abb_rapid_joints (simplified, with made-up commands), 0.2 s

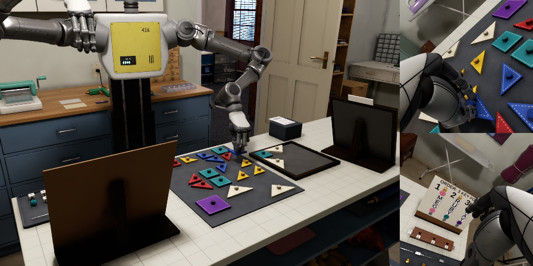R joints 72 72 -29 115 -102 102 -126, 531 -239 1318, 0 0 -100, 100 0 0, 104, tips 9 -10 133, 25 112 135, 7 113 135, -11 113 131. L joints 30 70 -71 125 11 -59 85, 522 301 889, 0 0 -100, -100 0 0, 6, tips 17 -38 134, 26 -62 136, 7 -59 135, -11 -45 62. Torso joints 825. Base. Camera 1603 -327 1423, -86 37 -35, 39 92 0
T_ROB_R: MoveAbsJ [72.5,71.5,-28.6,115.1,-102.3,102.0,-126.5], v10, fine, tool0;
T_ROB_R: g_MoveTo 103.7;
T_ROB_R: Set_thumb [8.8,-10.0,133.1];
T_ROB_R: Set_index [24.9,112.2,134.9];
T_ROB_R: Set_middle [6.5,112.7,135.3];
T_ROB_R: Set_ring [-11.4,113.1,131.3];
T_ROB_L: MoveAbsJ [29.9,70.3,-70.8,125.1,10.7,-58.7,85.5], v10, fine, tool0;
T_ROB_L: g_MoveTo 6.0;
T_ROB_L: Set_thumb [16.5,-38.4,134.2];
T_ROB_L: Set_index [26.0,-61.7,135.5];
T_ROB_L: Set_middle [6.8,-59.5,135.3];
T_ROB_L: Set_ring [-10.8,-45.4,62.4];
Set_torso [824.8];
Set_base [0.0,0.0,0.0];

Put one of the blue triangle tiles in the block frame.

T_ROB_L: MoveAbsJ [27.9,77.1,-70.2,121.7,11.4,-48.5,85.0], v300, fine, tool0;
T_ROB_L: g_MoveTo 0.0;
T_ROB_L: Set_thumb [16.5,-46.7,131.7];
T_ROB_L: Set_index [25.0,-57.5,133.9];
T_ROB_L: Set_middle [7.1,-57.1,134.1];
T_ROB_L: Set_ring [-10.8,-45.9,61.3];
